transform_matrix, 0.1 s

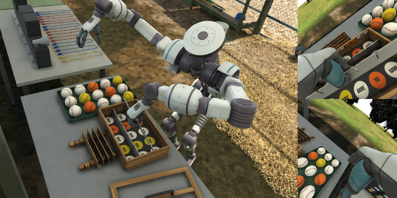R 533 -593 343, 1 0 -100, 99 -15 1, 119, tips 21 -14 152, 30 130 154, 6 130 155. L 660 -36 110, -22 8 -97, -89 39 24, 0, tips 21 -47 153, 33 -67 155, 9 -67 155. Base. Camera 1471 595 1170, -62 -44 -65, -65 75 11
right matrix: 0.151 0.989 0.006 0.533 0.989 -0.151 0.002 -0.593 0.002 0.005 -1.000 0.343; gripper: 0.119; thumb: 0.021 -0.014 0.152; index: 0.030 0.130 0.154; middle: 0.006 0.130 0.155
left matrix: -0.403 -0.887 -0.225 0.660 -0.915 0.395 0.082 -0.036 0.016 0.239 -0.971 0.110; gripper: 0.000; thumb: 0.021 -0.047 0.153; index: 0.033 -0.067 0.155; middle: 0.009 -0.067 0.155
base: 0.000 0.000 0.000

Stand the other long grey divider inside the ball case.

right matrix: 0.151 0.989 0.006 0.533 0.989 -0.151 0.002 -0.594 0.003 0.005 -1.000 0.342
left matrix: -0.403 -0.887 -0.225 0.660 -0.915 0.396 0.080 -0.037 0.018 0.238 -0.971 0.104; thumb: 0.023 -0.063 0.148; index: 0.031 -0.059 0.151; middle: 0.008 -0.059 0.151
